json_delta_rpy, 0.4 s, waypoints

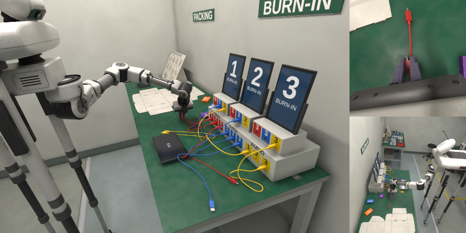R 754 232 24, 1 50 -87, 100 -4 -1, 11. Base. Camera 456 -784 546, 22 87 -45, 95 -29 -10

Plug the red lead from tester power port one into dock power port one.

{"arm": {"position": {"x": -17.8, "y": -0.9, "z": -3.1}, "grip": 0.00}}
